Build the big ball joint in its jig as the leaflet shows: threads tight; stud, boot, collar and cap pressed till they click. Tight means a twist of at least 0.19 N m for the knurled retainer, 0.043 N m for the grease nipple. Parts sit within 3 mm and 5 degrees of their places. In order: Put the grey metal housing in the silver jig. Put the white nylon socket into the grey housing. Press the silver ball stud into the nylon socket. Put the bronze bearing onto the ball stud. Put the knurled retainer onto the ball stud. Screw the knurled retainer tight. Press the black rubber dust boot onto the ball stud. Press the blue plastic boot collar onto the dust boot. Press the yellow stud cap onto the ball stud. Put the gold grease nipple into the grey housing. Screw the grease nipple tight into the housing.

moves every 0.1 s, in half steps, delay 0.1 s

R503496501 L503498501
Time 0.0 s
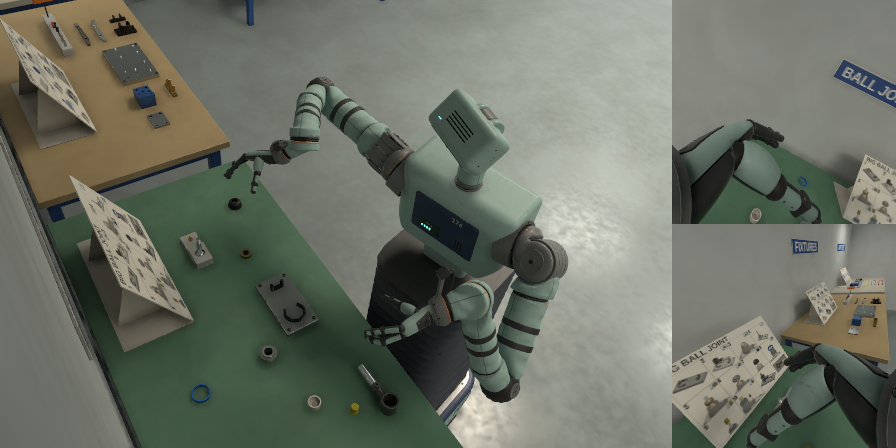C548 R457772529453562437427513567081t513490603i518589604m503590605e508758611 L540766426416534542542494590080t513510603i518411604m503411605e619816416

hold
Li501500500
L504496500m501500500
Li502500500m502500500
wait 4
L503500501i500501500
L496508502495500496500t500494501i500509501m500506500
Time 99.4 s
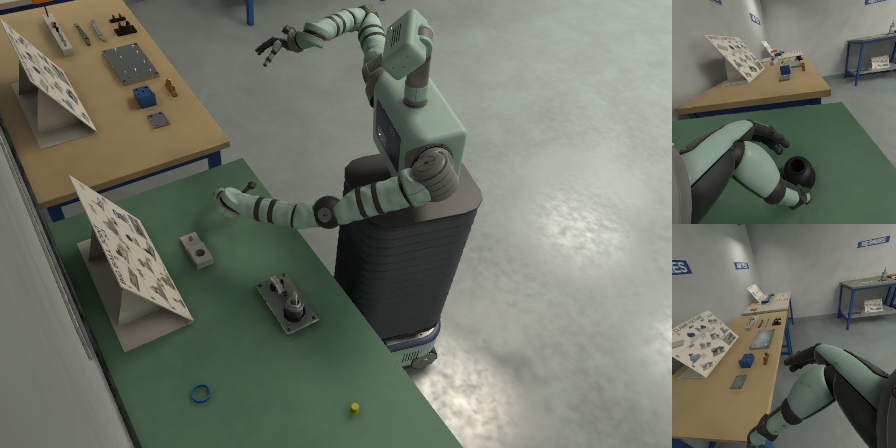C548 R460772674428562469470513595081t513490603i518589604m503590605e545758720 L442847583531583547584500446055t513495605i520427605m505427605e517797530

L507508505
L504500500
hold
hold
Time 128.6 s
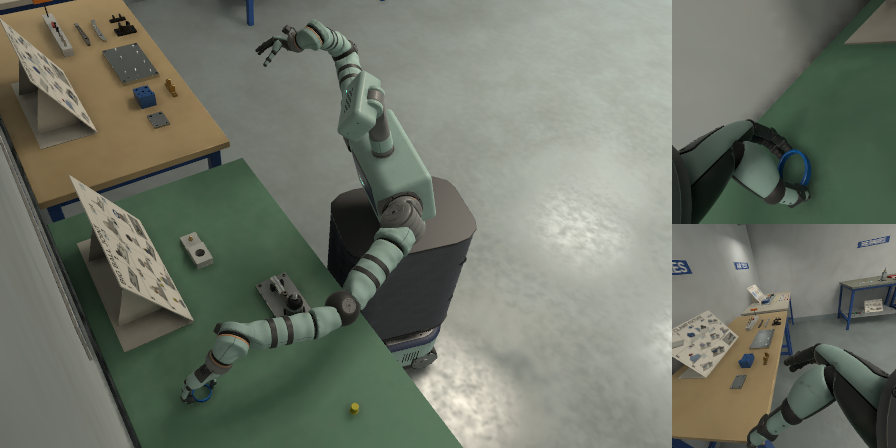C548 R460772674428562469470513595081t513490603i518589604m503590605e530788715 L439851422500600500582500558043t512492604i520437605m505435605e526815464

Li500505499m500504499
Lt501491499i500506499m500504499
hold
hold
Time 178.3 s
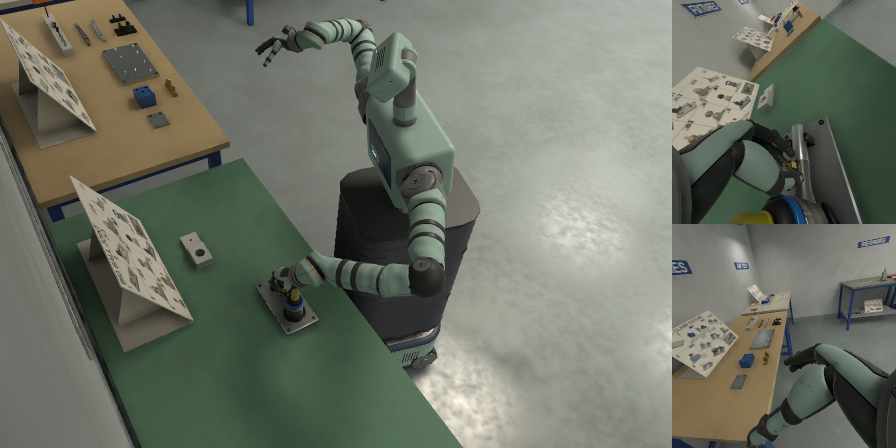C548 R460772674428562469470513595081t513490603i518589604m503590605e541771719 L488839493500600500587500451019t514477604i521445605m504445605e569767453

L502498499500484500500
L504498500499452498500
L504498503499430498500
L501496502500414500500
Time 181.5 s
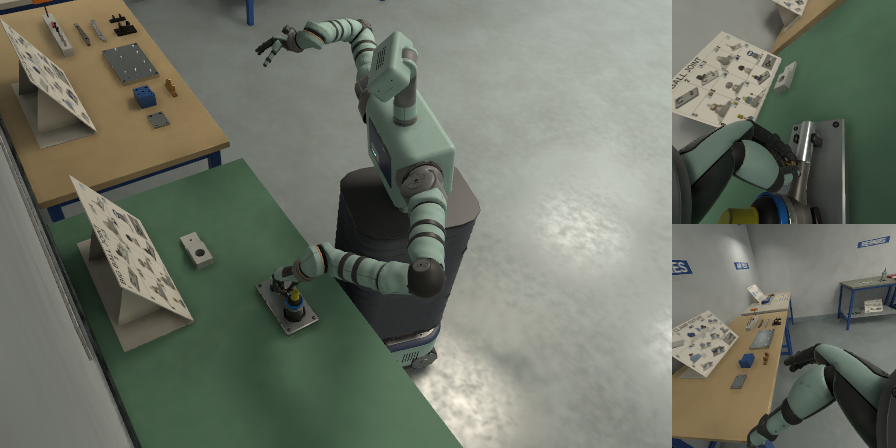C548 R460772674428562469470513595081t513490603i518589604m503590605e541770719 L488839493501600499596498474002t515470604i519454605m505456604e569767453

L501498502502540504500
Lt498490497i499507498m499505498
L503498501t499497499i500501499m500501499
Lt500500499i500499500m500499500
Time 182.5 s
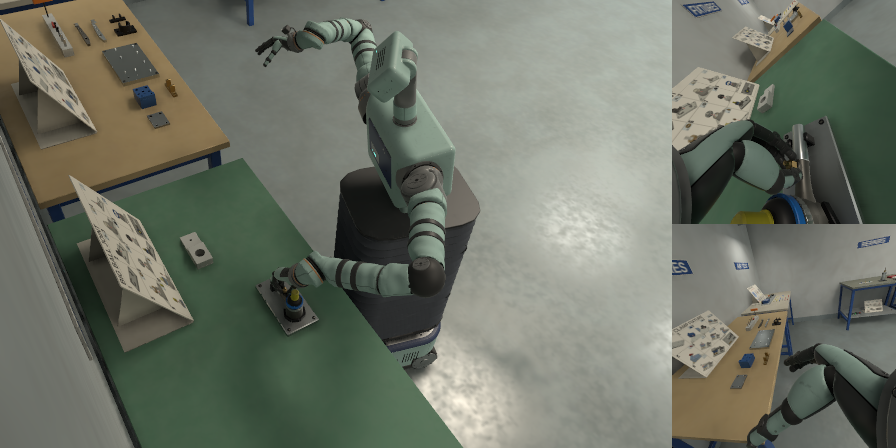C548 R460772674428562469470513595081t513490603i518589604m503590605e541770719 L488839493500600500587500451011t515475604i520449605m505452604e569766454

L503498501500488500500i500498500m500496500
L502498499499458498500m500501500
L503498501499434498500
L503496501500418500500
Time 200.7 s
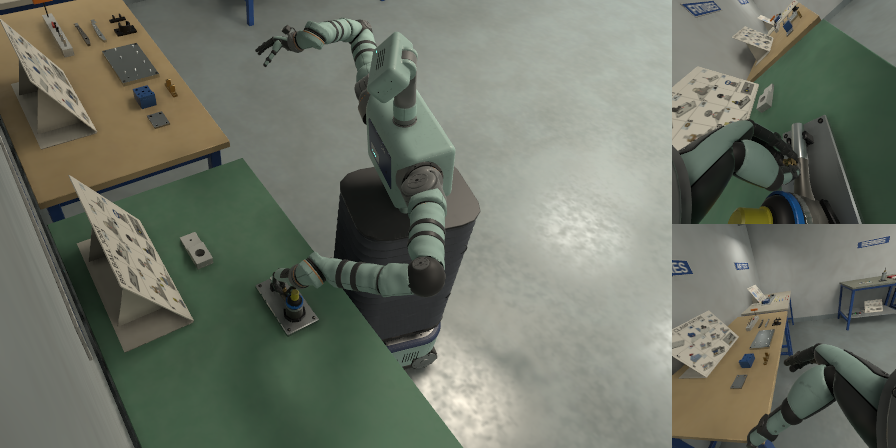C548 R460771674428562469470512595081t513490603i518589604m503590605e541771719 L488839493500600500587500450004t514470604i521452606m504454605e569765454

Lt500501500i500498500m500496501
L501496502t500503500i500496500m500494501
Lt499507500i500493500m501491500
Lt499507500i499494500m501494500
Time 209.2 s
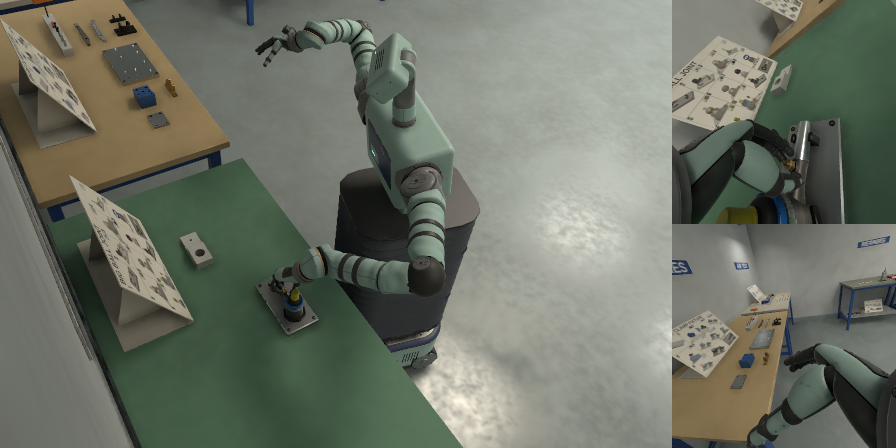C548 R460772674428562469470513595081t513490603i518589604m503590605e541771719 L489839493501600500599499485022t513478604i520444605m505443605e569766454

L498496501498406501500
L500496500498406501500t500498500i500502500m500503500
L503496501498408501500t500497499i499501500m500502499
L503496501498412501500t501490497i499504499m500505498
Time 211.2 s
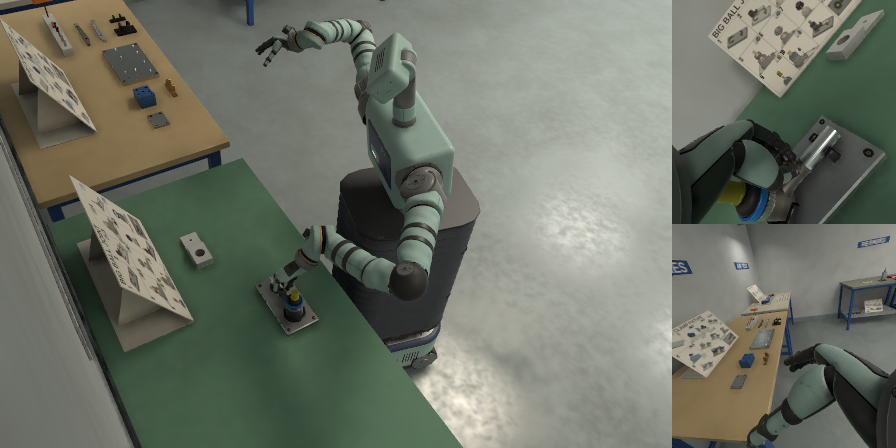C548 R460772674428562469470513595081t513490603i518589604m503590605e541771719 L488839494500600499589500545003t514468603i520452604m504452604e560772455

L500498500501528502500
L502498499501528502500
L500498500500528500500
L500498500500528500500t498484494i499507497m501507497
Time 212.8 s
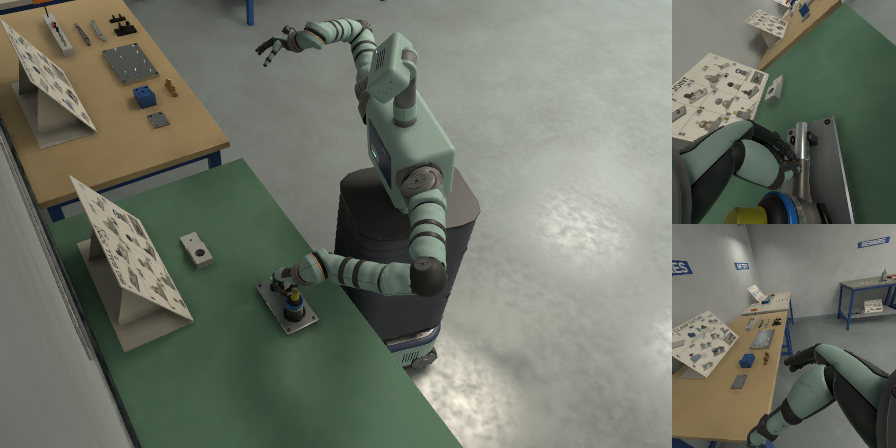C548 R460771674428562469470512595081t513490603i518589604m503590605e541771719 L488839493500600500592500461001t518467603i520451605m504455604e570766454

L501498506500518500500
L501498506500508500500
Lt489483492m501503498
hold
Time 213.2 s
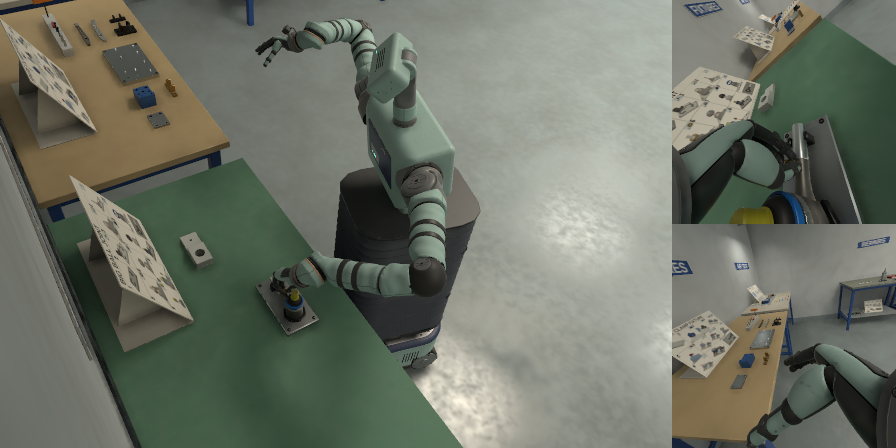C548 R460771674428562469470512595081t513490603i518589604m503590605e541771719 L488839493499600500587500451001t518467603i520451605m504456604e569766454

hold
L501496502500500500500
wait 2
Lm500502499
L501498502500500500500
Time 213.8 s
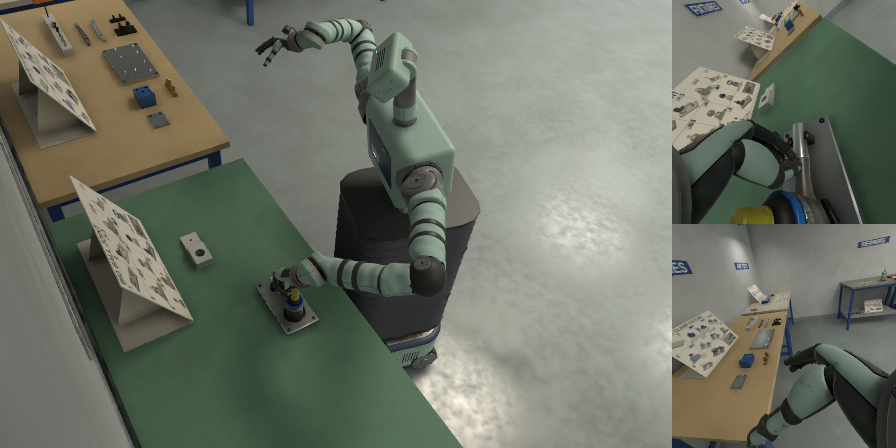C548 R460771674428562469470513595081t513490603i518589604m503590605e541771719 L488839493499600499587500451001t519467603i520451605m505455604e570766454

hold
L500498500
hold
Lt495488495i498508497
Lt497496498i499503499m500501499
Lt500501500i500499500m500499500
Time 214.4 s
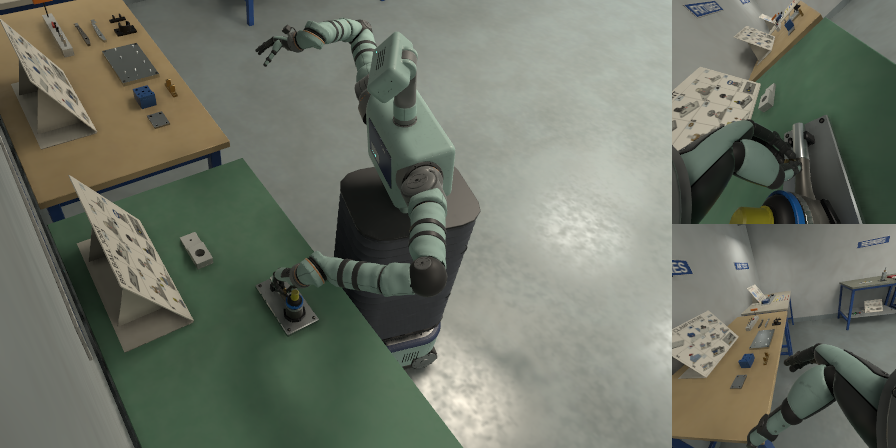C548 R460771674428562469470513595081t513490603i518589604m503590605e541771719 L488839493499600499587501452001t519467603i520450605m505455604e570766454

Lt499501500m500498500
Lt498502500i500498500m500497500
Lt498502500i500498500m500497500
Lt497506500i500494500m500492500
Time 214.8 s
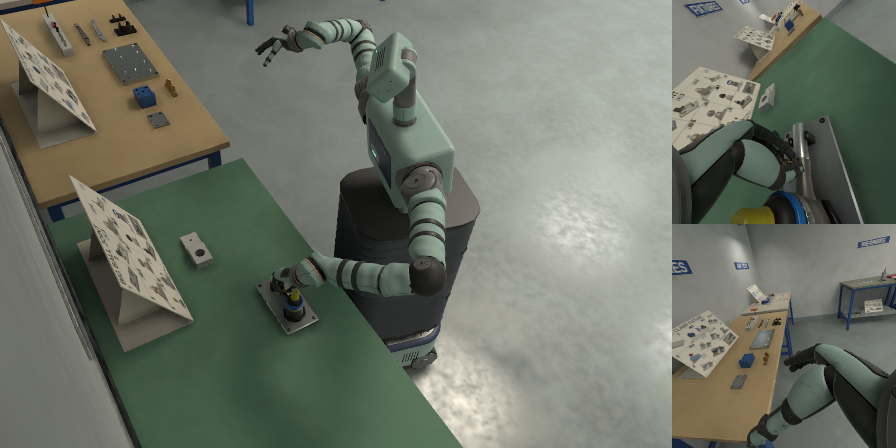C548 R460772674428562469470513595081t513490603i518589604m503590605e541771719 L488839493499600499587500451006t520470603i520449605m505453604e570766454

Lt495509501i500494500m500490501
Lt493509501i500496500
Lt495505501m501496501
hold
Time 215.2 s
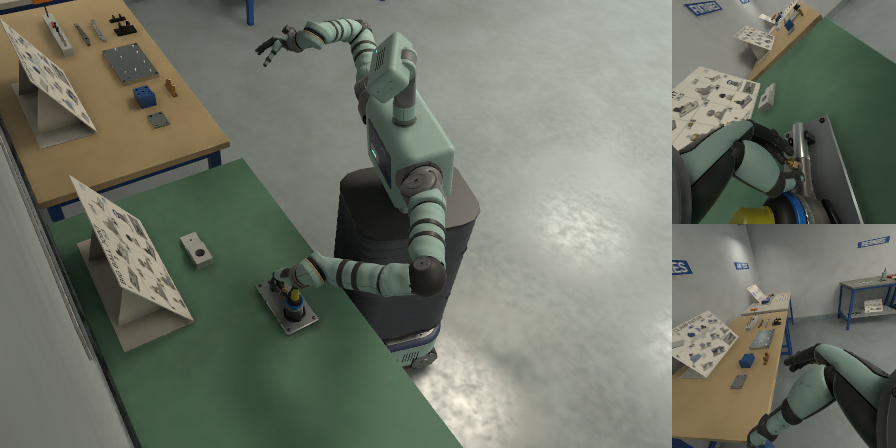C548 R460772674428562469470513595081t513490603i518589604m503590605e541771719 L488839493499600499587500451022t514478604i520443605m505444605e570766454

Lm501499500
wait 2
L504498503501468497500t500497499m500501500
L505498504501436497500t500492498i499502499m499503499
L503498505500420500500t501485496i499506499m499506498e495522498
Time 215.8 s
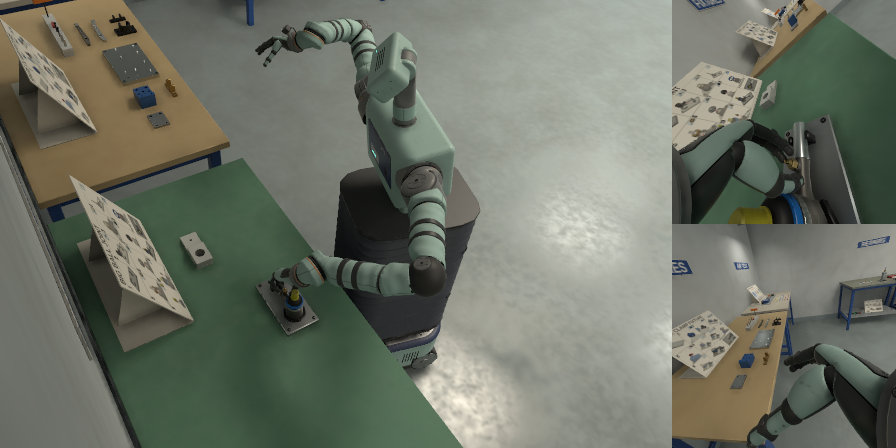C548 R460772674428562469470513595081t513490603i518589604m503590605e541771719 L488839493501600499592499460023t513479604i520443605m506442605e570766454

L500496504501406502500t500500501i500499500m500500501
L500496500499398503500t500498500i500501500m500501500
L499496498498396501500t499507502i501500501m500500501
L500496500498418501500t500496499i500502500m500503499
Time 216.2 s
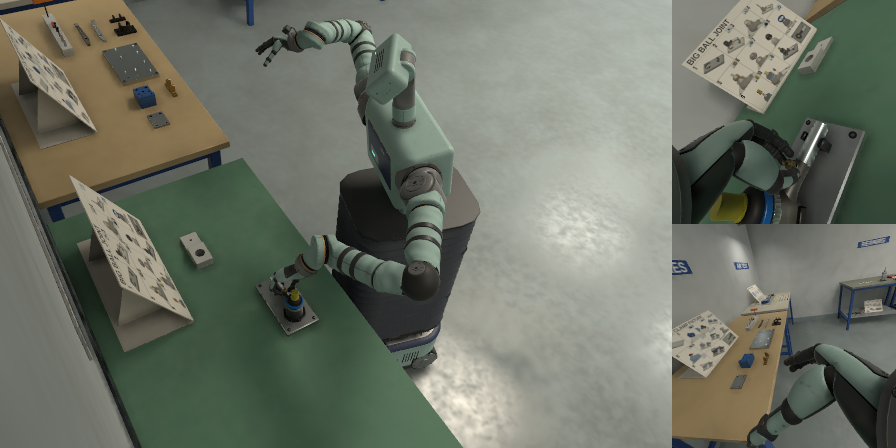C548 R460771674428562469470513595081t513490603i518589604m503590605e541771719 L489839493501600501596499528015t513472604i520445604m505445605e565771454

L501496502498460501500t501488496i499506499m500506498
L503498501497488499500t502480493i499509497m500509497
Lt500504501i500499501m500498501
Lt500505501m500496502
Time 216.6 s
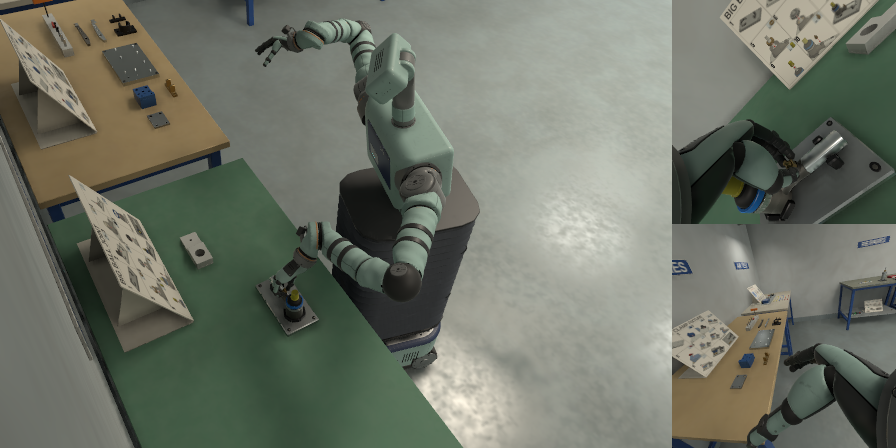C548 R460772674428562469470513595081t513490603i518589604m503590605e541771719 L488839493500600500579500562007t513470603i519450604m505450603e557774455

Lt501497499i500499500m500500501
Lt502485495i499506498m500506498
Lt502479492i499510497m500510496
hold
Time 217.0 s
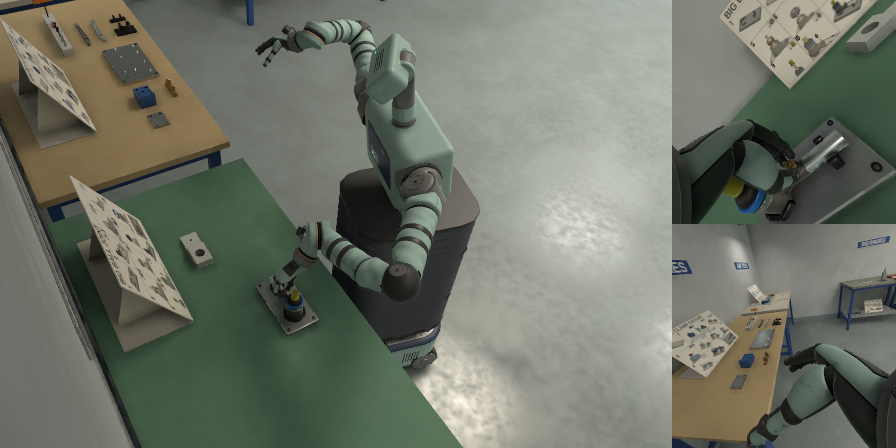C548 R460772674428562469470513595081t513490603i518589604m503590605e541771719 L488839493500600500579500561008t513471603i519449604m505450604e557774455

L502496499t502481493m499507497
L500496500500506500500i499508498m499508497
L500496500500520500500t503481492i498508497
L502498499500532500500t504481492i498508497
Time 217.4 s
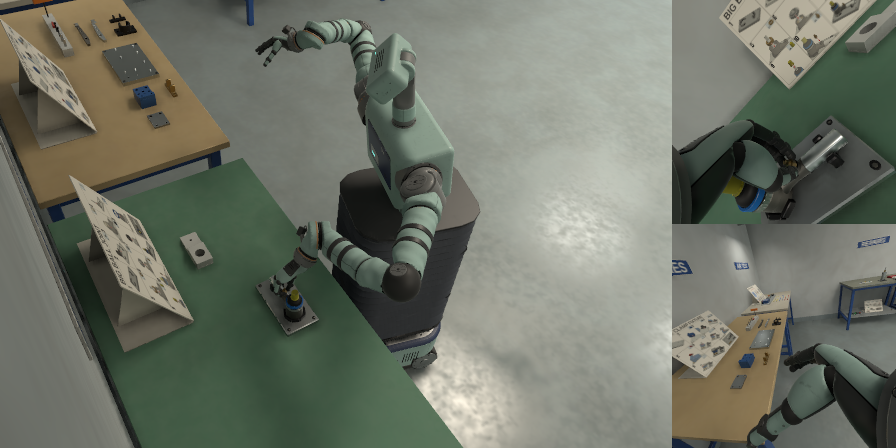C548 R460772674428562469470513595081t513490603i518589604m503590605e541771719 L488839493500600500580500560005t512469603i520451604m505452604e557774455

L502498499501534502500
L500498500501534502500t503483493i499508497m500506497
L500496500500534500500t502481492i499509497m500506497
L501496502500534500500t501483493i499508497m500504498
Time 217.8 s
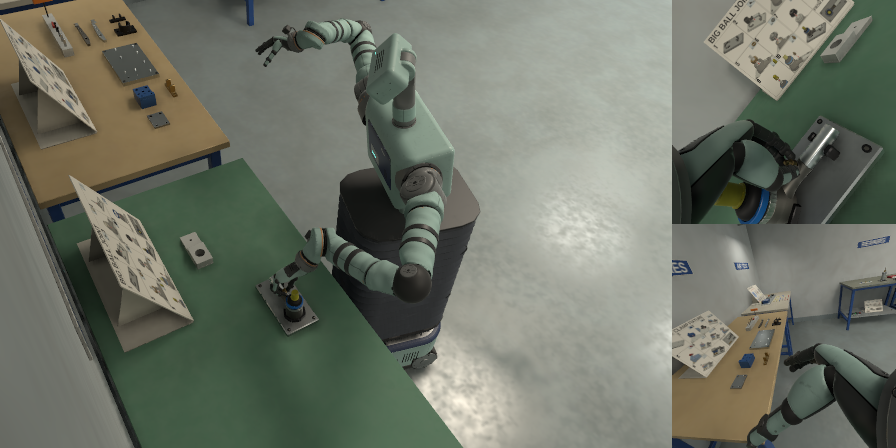C548 R460771674428562469470513595081t513490603i518589604m503590605e541771719 L488839493500600500592501539004t514469604i519450605m505453604e563773454

L501498502500534500500t501481491i499510496m500505497
L501496502500528500500t500481492
Lm500505498
L499496503t498482492
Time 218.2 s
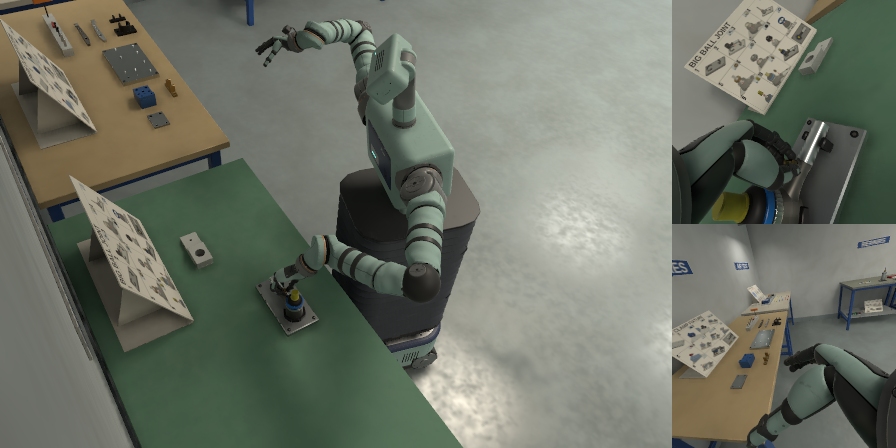C548 R460771674428562469470512595081t513490603i518589604m503590605e541771719 L489839493500600499599500515003t516468603i520451604m505453603e567771453

hold
hold
L501498502500500500500
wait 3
Lt498488496i498506498m500503499
Lt499497499i500501500m500501500
Lt500501500i500499500m500499500
Lt500501500i500499500m500498500
Lt500502500i500498500m500497500
Lt500502500i500497500m500497500
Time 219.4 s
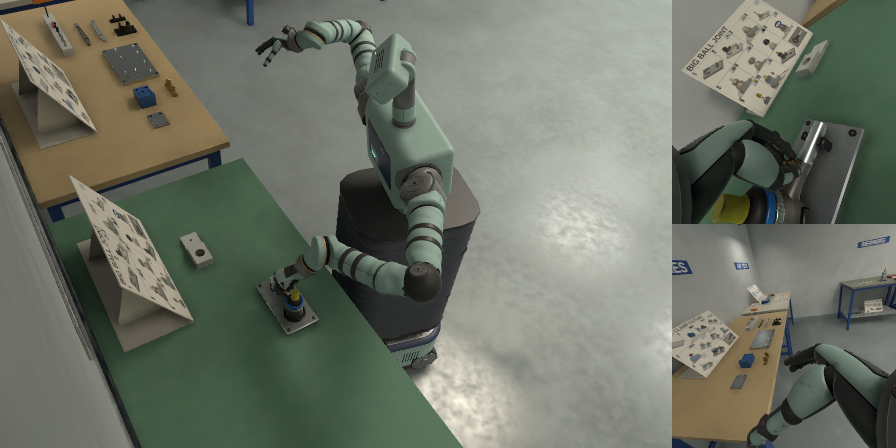C548 R460772674428562469470513595081t513490603i518589604m503590605e541771719 L488839493500600499599500514006t516470604i521450605m505453604e568771453

Lt499507500i500493500m500492501
Lt498507500m501490501
hold
Lt498503501m501497501
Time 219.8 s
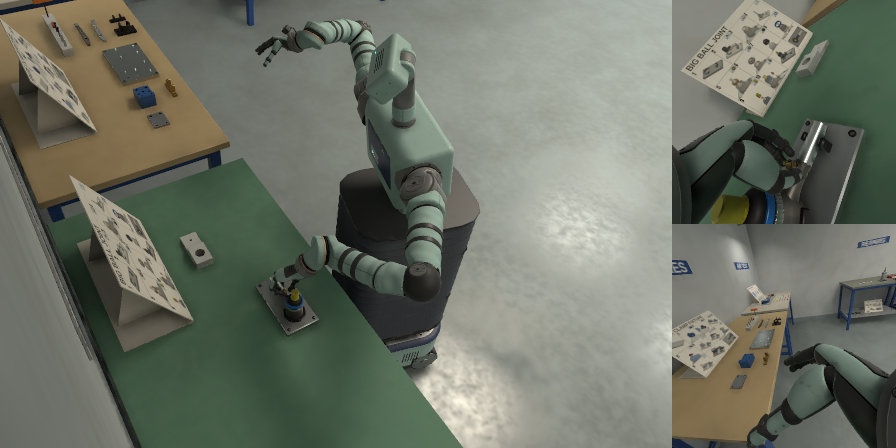C548 R460772674428562469470513595081t513490603i518589604m503590605e541771719 L488839493500600499599500514018t515475604i521444605m505445604e568771453

hold
Lt499501500
Li499500501
L502496499
hold
L502490499t500504500i500496500m500496500
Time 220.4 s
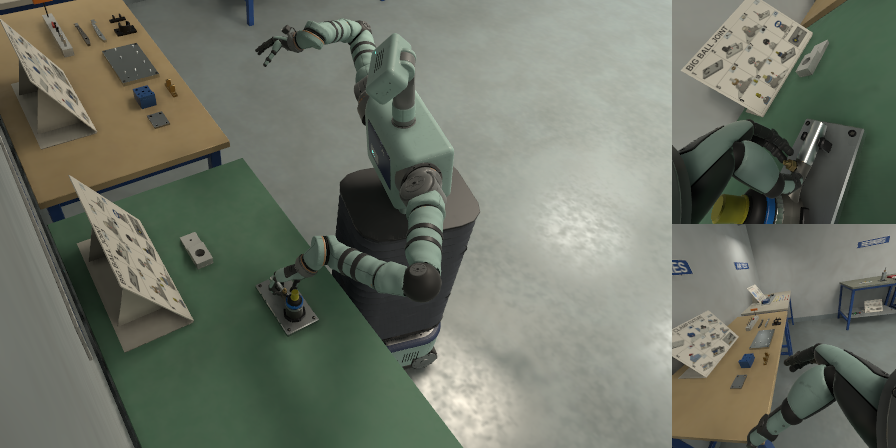C548 R460772674428562469470513595081t513490603i518589604m503590605e541771719 L488839493500600499599500514024t513479604i520442606m506442605e568771453

L501472502502500499500t500508501i500492500m500492500
L497452508503500501500
L488434520508496507500t500505500
L477424534514490513500
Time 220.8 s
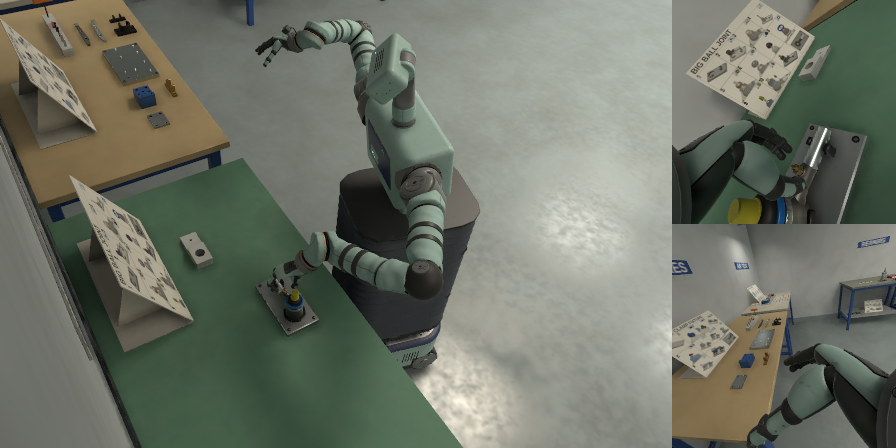C548 R460772674428562469470513595081t513490603i518589604m503590605e541771719 L488833494500600500599500514036t513485605i520436606m506436605e568768453

L470426550516488517500
L465432559519486519500
L465440566523488522500
L468446569523490522500
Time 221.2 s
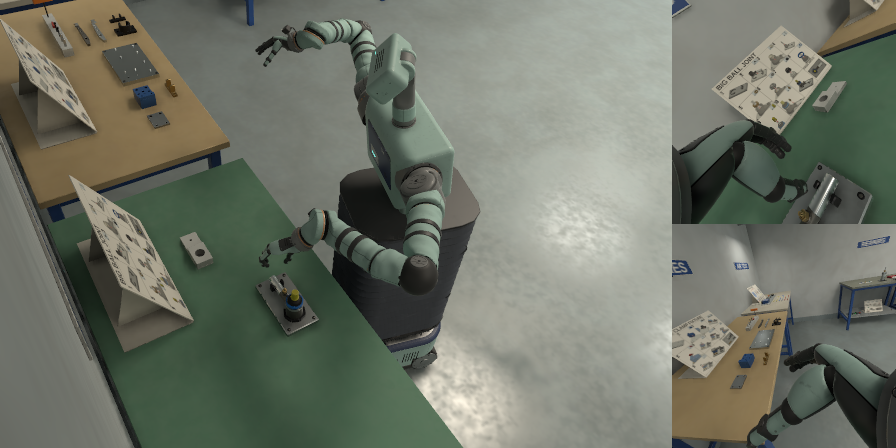C548 R460772674428562469470513595081t513490603i518589604m503590605e541771719 L481818504487598512597510524039t513487604i520434606m506434605e564766454

L472452571522492520500
L476458567521496518500
L483470550516498514500e465508511
L492482531512498510500e480500506
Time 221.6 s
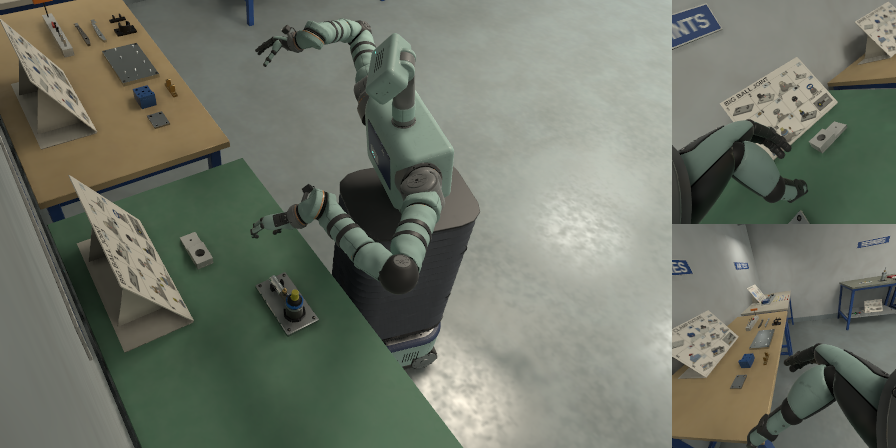C548 R460772674428562469470513595081t513490603i518589604m503590605e541771719 L473807520471592526593520532040t513487604i520434606m506434605e553768457

L499490514e490506503
Le496506502
hold
L502498499
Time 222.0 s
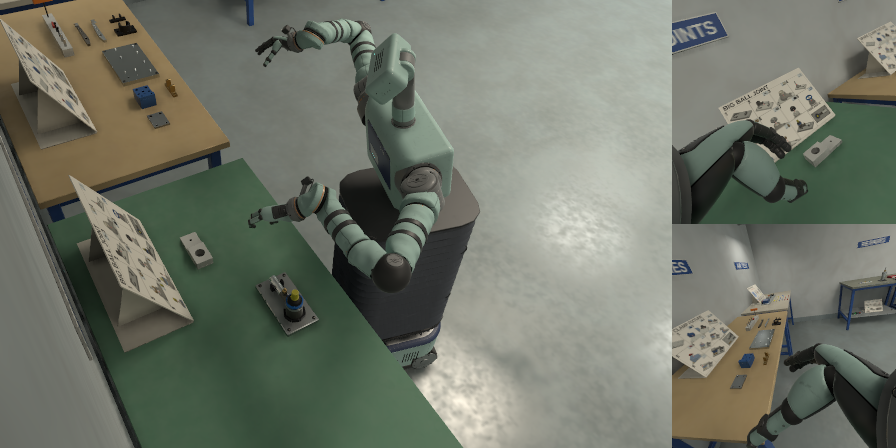C548 R460772674428562469470513595081t513490603i518589604m503590605e541771719 L471805524467590530592522534040t513487604i520434606m506434605e551769458

hold
hold
hold
hold
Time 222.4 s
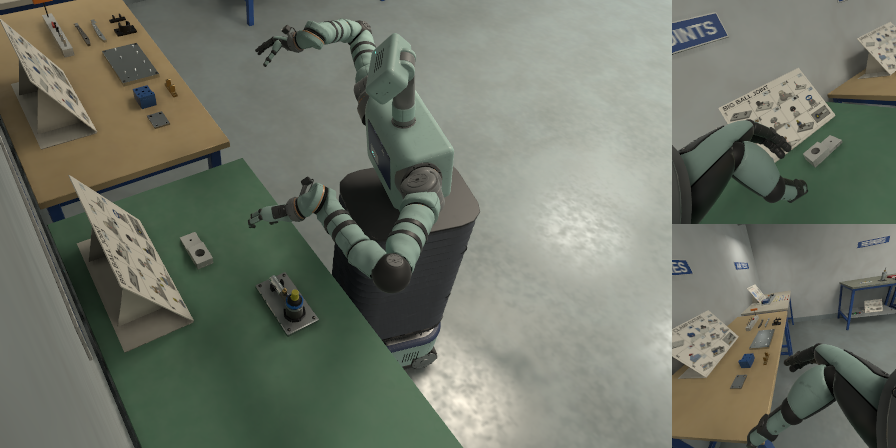C548 R460772674428562469470513595081t513490603i518589604m503590605e541771719 L471805524467589530592522534040t513487604i520434606m506434605e551769458

hold
hold
hold
hold
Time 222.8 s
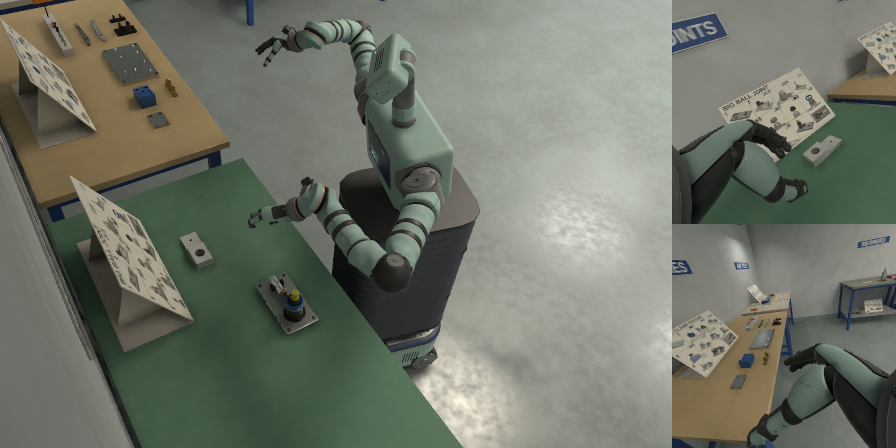C548 R460772674428562469470513595081t513490603i518589604m503590605e541771719 L471805524467589530592522534040t513487604i520434606m506434605e551769458

done
